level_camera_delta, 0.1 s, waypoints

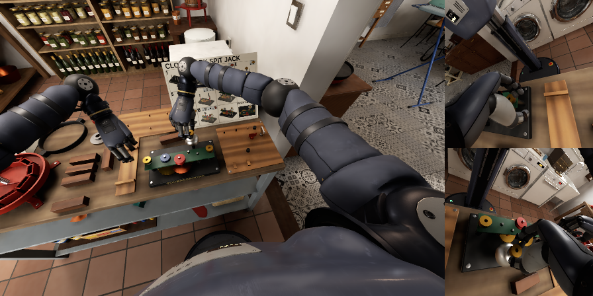R -128 458 397, -2 100 -2, -29 -2 -96, 24, tips 16 25 125, 24 64 126, 6 64 125, -10 40 66, -21 39 59. L -335 449 292, 1 100 0, -61 1 79, 34, tips 15 -22 124, 23 -71 126, 6 -71 125, -10 -40 66, -22 -40 59. Base. Camera 1402, 0 82 58, 100 0 0

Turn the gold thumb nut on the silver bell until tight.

R501500501501502499483t500514497i499495498m500498498r500500497l501500497 L501500500500500500501t500500500i500499500m500500500r500501499l501500500 B500500500
